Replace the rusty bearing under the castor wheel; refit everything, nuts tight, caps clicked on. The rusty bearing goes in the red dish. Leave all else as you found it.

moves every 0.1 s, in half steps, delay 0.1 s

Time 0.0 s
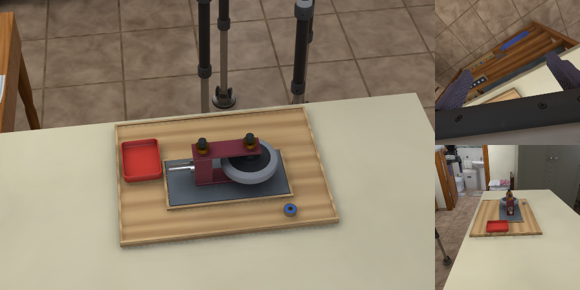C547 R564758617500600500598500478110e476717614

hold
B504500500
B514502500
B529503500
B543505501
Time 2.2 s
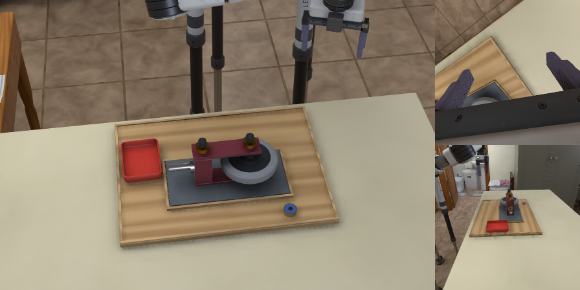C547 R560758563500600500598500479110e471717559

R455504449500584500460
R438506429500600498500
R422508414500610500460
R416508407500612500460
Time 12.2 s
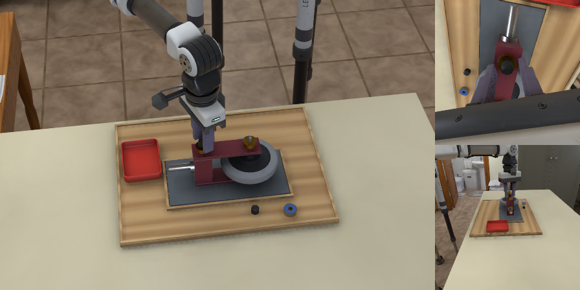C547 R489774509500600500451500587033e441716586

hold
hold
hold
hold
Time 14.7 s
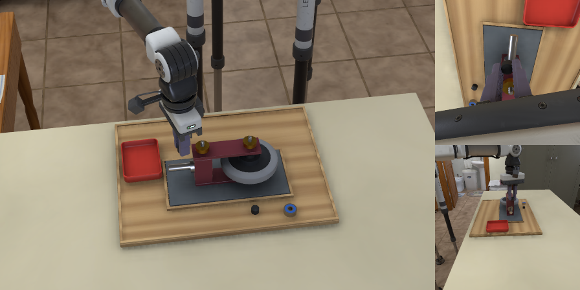C547 R476777504501600501459500591015e439718587

R433582477499516502500
R457578486499516502500
R480572493498514500500
R496562499500510500500
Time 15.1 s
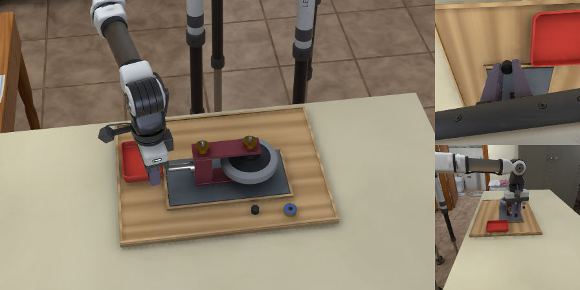C547 R462793499500600500470500595015e437727586

R500544500
R502528500
R500518500
R500510500500500500518
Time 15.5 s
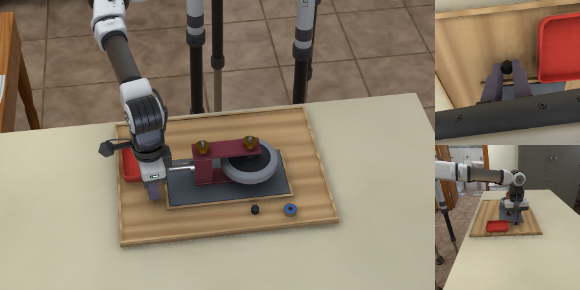C547 R462803499500600501474500597015e437731585

R500504500
hold
hold
hold
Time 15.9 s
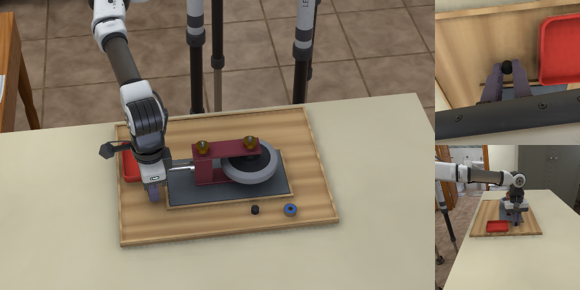C547 R462804499500600500475500597015e437732585

hold
hold
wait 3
R500484500
R502460500500502500506
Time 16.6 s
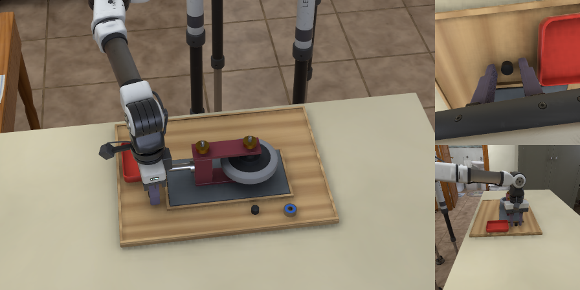C547 R462804499500600501474500597033e437732585

R506422501500512500500
R518394506500522500500
R547382517500534500500
R581388530500542500500
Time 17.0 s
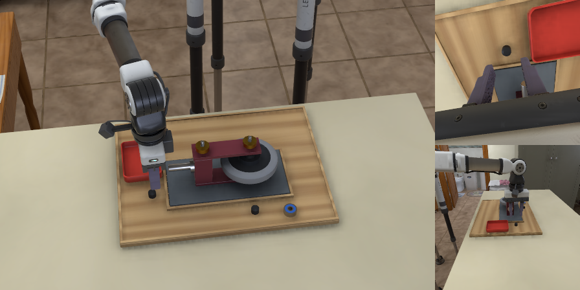C547 R464788500500600500484500599039e438725586

R603406537500546500500e516440506
R608428538500546500500
R588460530500540498500
R561486522501532498500
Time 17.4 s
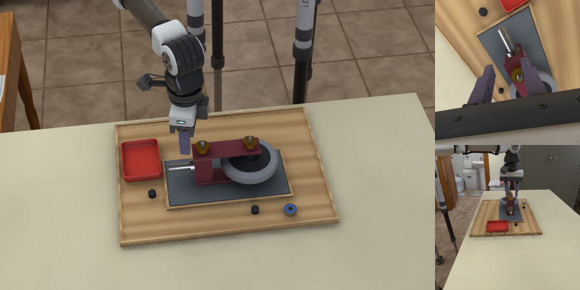C547 R484770507500600500515500599039e441712588

R529500511501518498500
hold
hold
R498500500500500500500
hold
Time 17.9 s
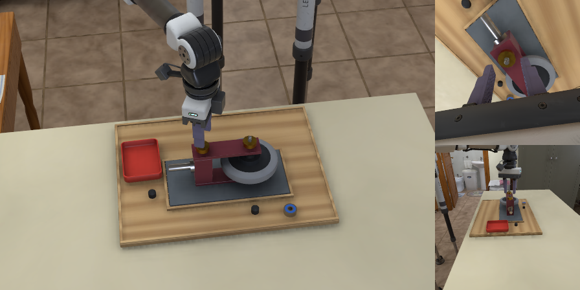C547 R489770509501600500526500597039e443709587

R500500500
R500508498
R500522498
R500534500
R500536500
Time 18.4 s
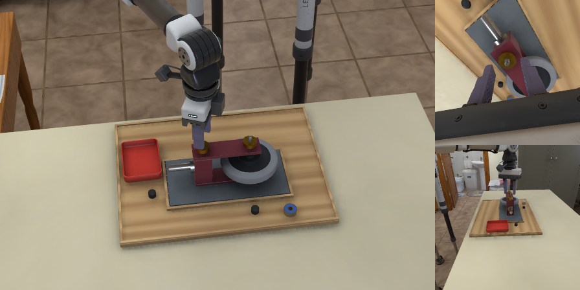C547 R489771509500600500526500596039e442710587

R500530500
R500522500
R500514500
hold
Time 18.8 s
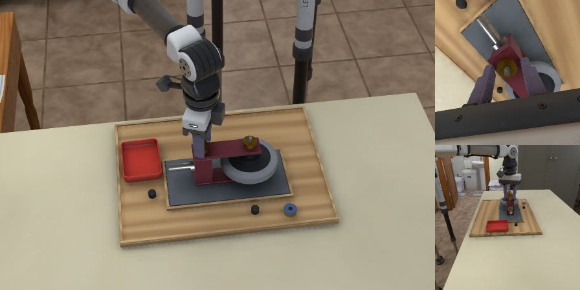C547 R489777509500600500526500596039e442713586

hold
R500500500500500500460
hold
hold
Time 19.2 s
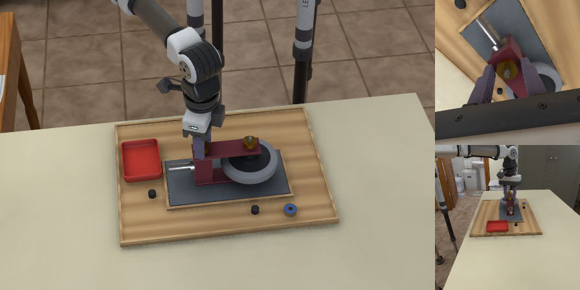C547 R489778509500600500526500596039e442713586

hold
hold
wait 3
R500500500500480500500
R500500500500456500500
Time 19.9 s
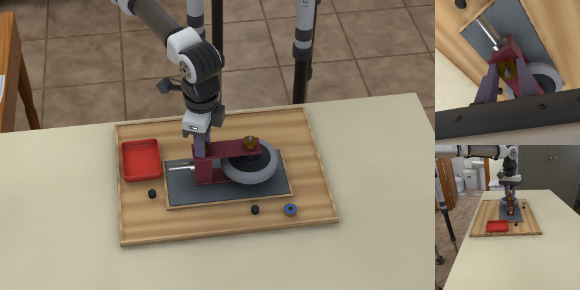C547 R489778509500600500526500596027e442713586

R500500500500420500500
R500500500500392500500
R500500500500378500500
R500500500500374502500
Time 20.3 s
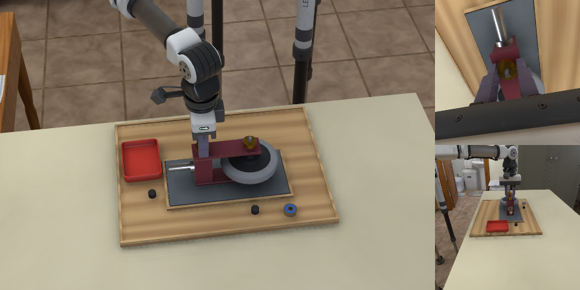C547 R489778509501600500478500598027e441716586

R502500500500374502500
R502500500500372502500e495530495
R502500500500372502500
R502500500500372502500
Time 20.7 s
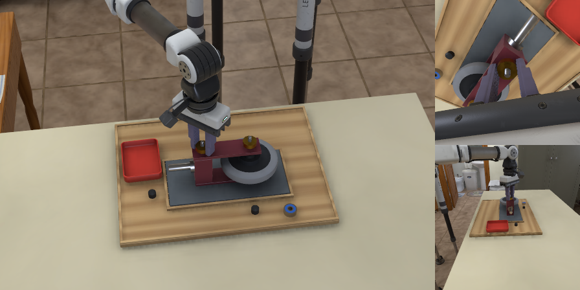C547 R489778509501600500411501547027e439721585

R502500500500374502500
R502500500500374502500
R502500500500372502500
R502498500500372502500
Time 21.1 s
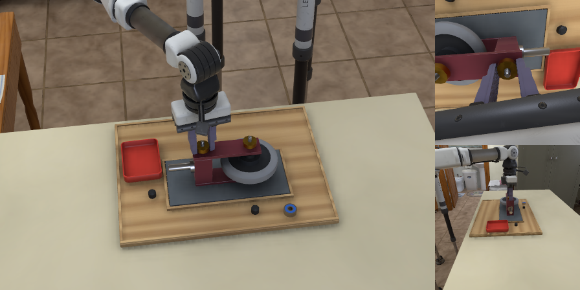C547 R489778509501600500407501462027e439725585

R502500500500372500500
R504500499500372500500
R504500499500372500500
R504500499500374500500
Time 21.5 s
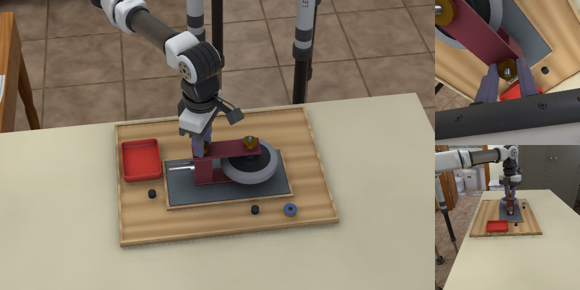C547 R489778509501600501470501405027e439728584

R504500499500374500500e501518496
R504498499500372500500
R504498499500372500500
R504498501500372500500
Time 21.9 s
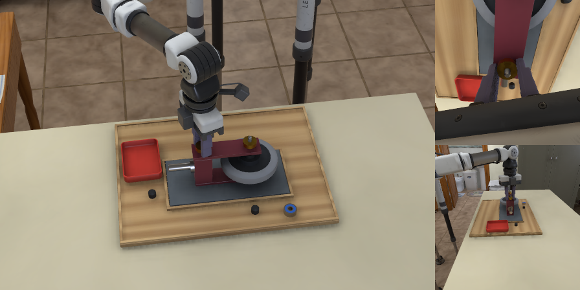C547 R489778509501600501554500416027e439732583

R504498501500372500500
R504498501500372500500
R504498501500374500500
R504498501500382500510
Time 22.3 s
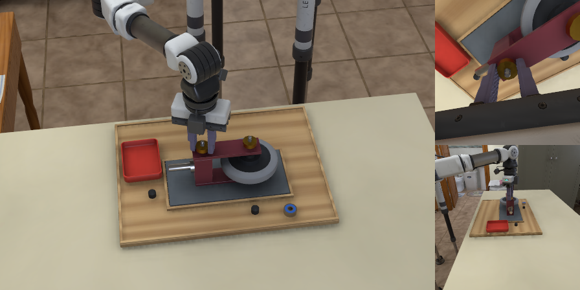C547 R489778509501600501599499488027e439734583

R504498501498420500500
hold
hold
R500500500500508500500
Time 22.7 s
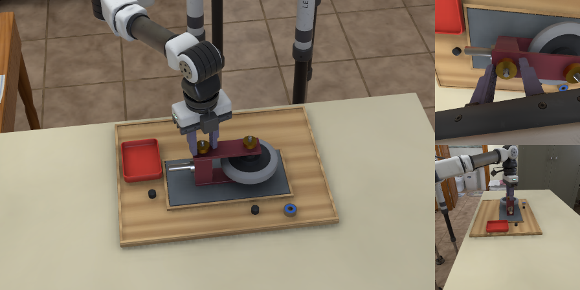C547 R489778509501600500590499543037e439735583

R498502499500548500500
R498502500500592500500
R500500500500618500500e500496500
R500500500500624500500
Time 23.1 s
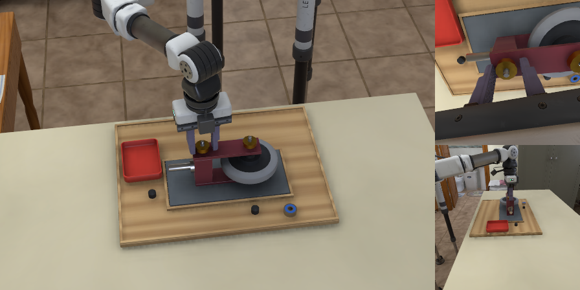C547 R489778509500600500599500514037e439734583

R500500500500624498500
R500500500500624498500
R500500500500624498500
R500500500500624500500
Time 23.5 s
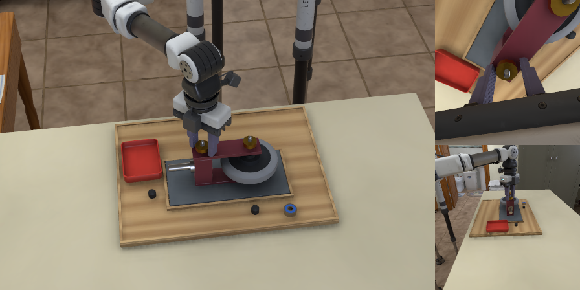C547 R489778509500600500576500435037e438732583

R500500500500624500500
R500498500500624500500
R500500500500626498500
R498500500500626498500
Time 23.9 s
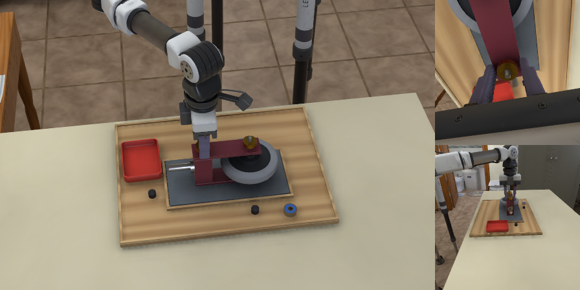C547 R489778509500600500500500400037e439729584

R498500500500624500500
R500500500500624500500
R502500500500624500500e500492502
R500500500500624500500
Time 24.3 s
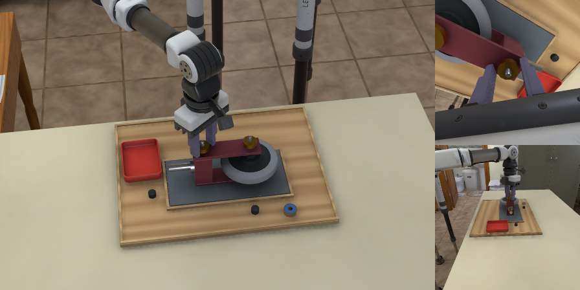C547 R489778509500600501424501435037e439726584

R500500500500624500500
R500500500498624500500
R500500500498624500500
R498500500500624500500
